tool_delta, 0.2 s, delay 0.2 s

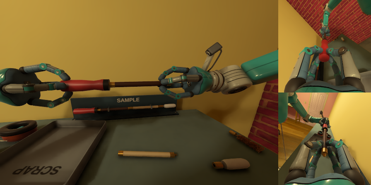R 66 37 252, -99 2 -15, -13 39 91, 12, tips 0 -12 123, 13 0 123, 0 13 124, -13 0 124. L -173 37 216, 99 -1 15, 15 -7 -99, 21, tips 0 14 120, 15 0 121, 0 -20 122, -18 0 122. Base. Camera 1093, 0 24 97, 100 0 0

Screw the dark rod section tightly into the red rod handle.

R495498492500500501542t500476500i524500500m500524500r475500499 L501501496499501491485t498482488i467491473m493544460r543494455
